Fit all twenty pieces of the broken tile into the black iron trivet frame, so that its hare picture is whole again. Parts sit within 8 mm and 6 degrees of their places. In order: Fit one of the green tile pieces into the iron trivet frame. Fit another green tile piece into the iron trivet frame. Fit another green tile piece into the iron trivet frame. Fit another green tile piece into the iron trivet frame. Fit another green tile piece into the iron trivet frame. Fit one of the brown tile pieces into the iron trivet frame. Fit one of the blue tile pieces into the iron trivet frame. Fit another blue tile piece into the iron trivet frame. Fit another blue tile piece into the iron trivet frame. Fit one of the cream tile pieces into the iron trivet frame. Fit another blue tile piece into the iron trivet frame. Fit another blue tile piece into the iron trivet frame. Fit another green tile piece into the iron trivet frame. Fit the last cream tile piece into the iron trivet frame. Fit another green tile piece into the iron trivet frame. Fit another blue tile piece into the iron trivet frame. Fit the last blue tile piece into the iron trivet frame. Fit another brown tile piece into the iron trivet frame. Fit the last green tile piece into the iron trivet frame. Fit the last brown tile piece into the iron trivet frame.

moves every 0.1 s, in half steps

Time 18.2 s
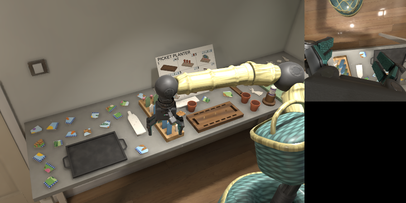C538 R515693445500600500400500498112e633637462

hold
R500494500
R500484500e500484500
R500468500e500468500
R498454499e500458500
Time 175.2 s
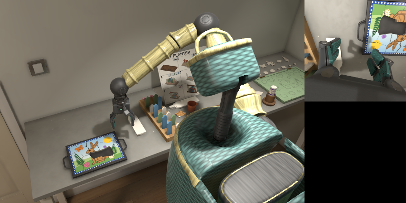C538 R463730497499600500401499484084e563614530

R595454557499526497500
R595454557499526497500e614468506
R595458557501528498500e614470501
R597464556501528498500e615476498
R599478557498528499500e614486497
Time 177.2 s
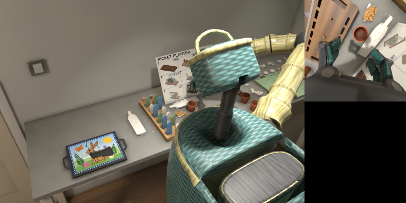C538 R574728561499600499438500579084e677629518

R600532559501528498500
R600532559502528496500
R600532559502528496500
R601532558501528498500
R603532558501528498500
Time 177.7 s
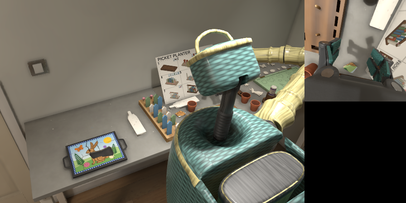C538 R601736576499600500460500592085e694645509

R600532559501528498500
R600532559501526498500
R596532558501526498500
R579530544502522496500
R554526530502514496500
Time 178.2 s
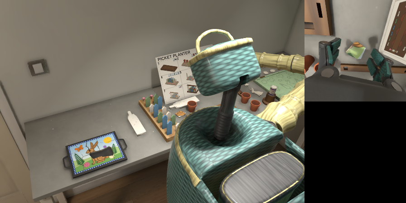C538 R625745590499600500481500598085e702658503

R526514515501508498500
hold
hold
R495496497
hold
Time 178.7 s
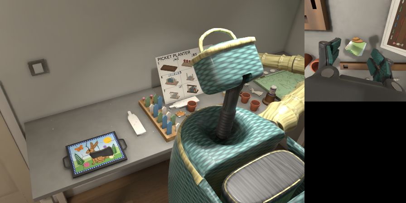C538 R627747592499600500484500599084e703659503

hold
R495498497
R493498496
hold
hold
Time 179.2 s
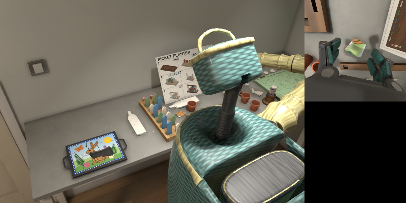C538 R626746591500600500484500599084e702658504

hold
hold
R508518502500500500492
R514534503
R512542504
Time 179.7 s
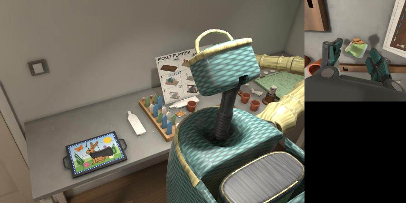C538 R627751591500600500484500599077e703660504

R502536501
R496524498
R495512497
hold
hold
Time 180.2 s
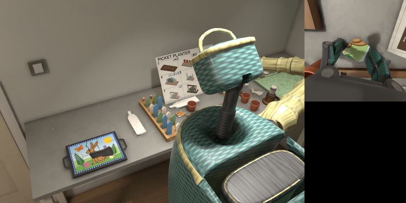C538 R628756592500600500484500599077e701659505

hold
R497498496500500500479
R497500496
hold
R500502500
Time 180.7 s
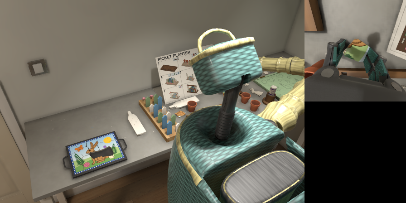C538 R627756591500600500484500599064e701659505

hold
hold
hold
hold
R505504503
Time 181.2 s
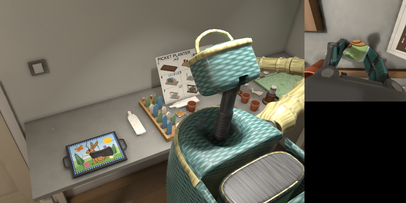C538 R627756591500600500484500599064e701660505

R505506503
R504506500
hold
hold
R496482496
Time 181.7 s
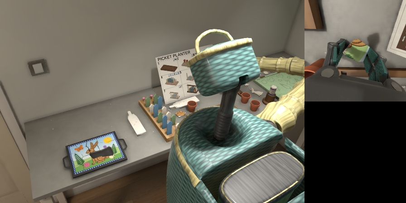C538 R628756592500600500484500599064e702660505

R484458487500498500500
R454442468500496500500
R423440448501494498500
R402448437501494498500
R396456432500494500500
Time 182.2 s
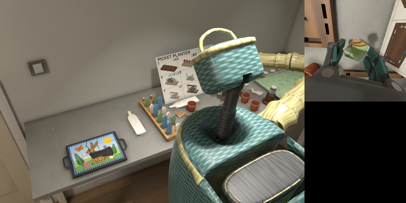C538 R612743581500600501480499598064e700654505

R395458429500492500500
R395458429498494499500
R396460432497494501500
R397464433499492502500
R401464434499492502500
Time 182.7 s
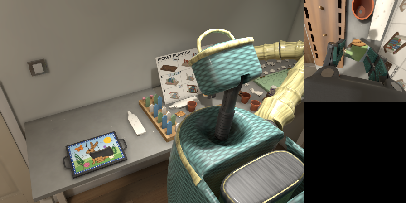C538 R584732562501600501473499596064e687636512

R404464436499494502500
R410466439498494504500
R410468439498494504500
R404464433497494501500
R397462433500492500500
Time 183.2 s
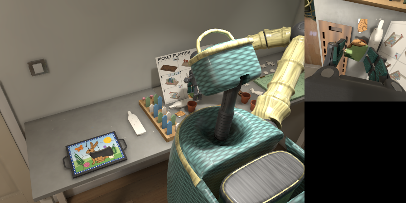C538 R559722546501600500468500595064e668619519

R396464432499492502500
R398468431499494502500
R402480433499494502500
R398490431499492502500
R394494431499492502500
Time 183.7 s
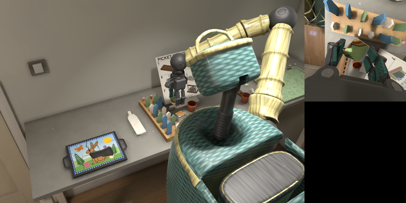C538 R532716527501600501462499592064e642605523

R394498431497494501500
R396500432497494501500
R396502430498492504500
R396506430498492504500
R396512430499494502500
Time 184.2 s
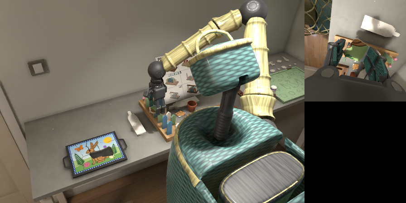C538 R505717509500600500456500590064e609597526

R399528434499494502500
R403544435499492502500
R404552436499494502500
R404552436499494502500
R404552436499494502500
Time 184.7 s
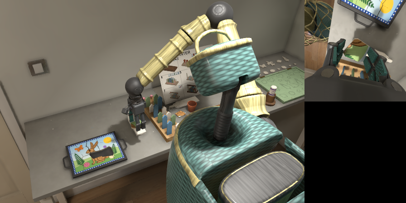C538 R479729492501600500451500587064e574600525

R404552436501494503500e377528478
R406552437501492503500e379532473
R404552436499492502500e383536470
R404552436499494502500
R408552438499494502500
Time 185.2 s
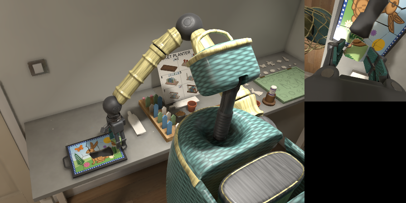C538 R454743476501600500446500584064e541609517

R427546450
R447536462499496502500
R472520479
hold
hold
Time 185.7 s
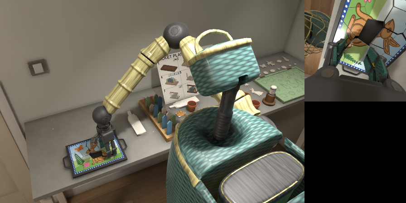C538 R445749469501600500444500583064e528617513

hold
hold
R498500499
R496498498
hold
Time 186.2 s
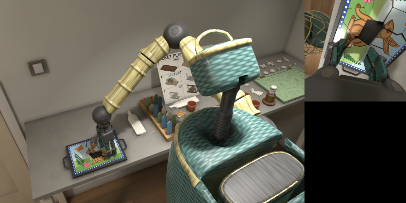C538 R445749469500600500444500583064e528617513

hold
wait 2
R500502500
R500506500
R500508500
R500508500
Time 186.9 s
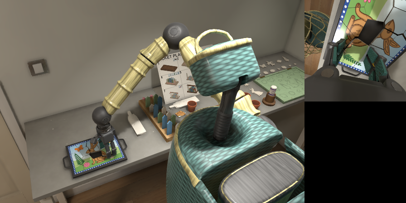C538 R444750469500600500444500583064e527618513

R500508500
R500500500
hold
hold
hold
hold
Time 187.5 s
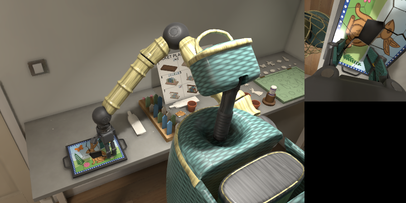C538 R444750469500600500444500583064e527618513

hold
hold
R500502500
hold
hold
R500498500
R500494500
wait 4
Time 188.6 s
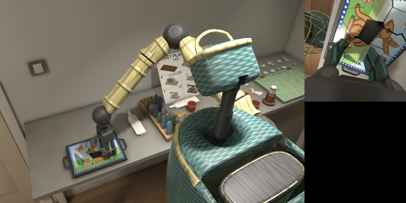C538 R444749469500600500444500583064e528618513

R497500496
R494500495
R495504497
R498508499
R500508500
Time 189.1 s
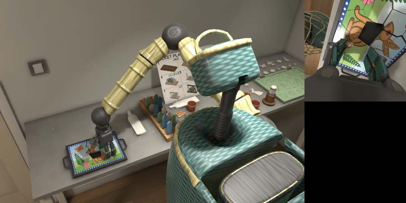C538 R444750469500600500444500583064e527618513

hold
R501500498
hold
hold
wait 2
R502498501500502500510
